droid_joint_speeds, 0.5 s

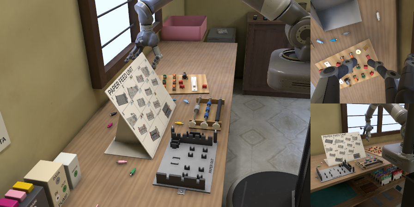R joints -7 50 -19 71 -3 72 -23, 737 -44 156, 0 0 -100, 98 -17 0, 28, tips 0 -27 176, 30 123 159, 0 25 178, -30 121 160. Torso joints 783. Base. Camera 146 1275 686, 35 -81 -46, -93 -37 -6

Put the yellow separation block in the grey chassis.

[-0.08, 0.10, -0.12, -0.01, 0.17, -0.11, 0.56, 0.81, 0.000, 0.000, 0.000, 0.000, 0.000, 0.000, 0.000, 0.000, 0.000, 0.000, 0.000, 0.000, 0.000, 0.000, 0.000, 0.000]
